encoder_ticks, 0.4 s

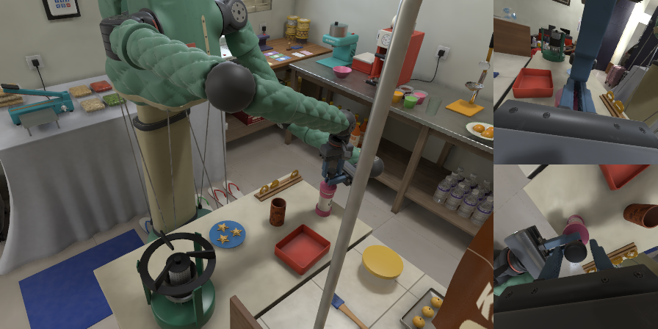R joints 93 9 -117 92 -88 63 110, 725 149 203, 0 0 -100, -47 -88 0, 50. L joints 23 21 -18 78 -66 100 -87, 724 149 161, -38 -92 -3, -92 38 0, 9. Torso joints 861. Camera 1150 -812 956, -53 61 -59, 74 67 2
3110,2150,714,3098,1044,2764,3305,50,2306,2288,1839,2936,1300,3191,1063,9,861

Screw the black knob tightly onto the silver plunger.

3102,2156,726,3099,1036,2771,2715,50,2306,2288,1840,2936,1300,3190,1063,0,862
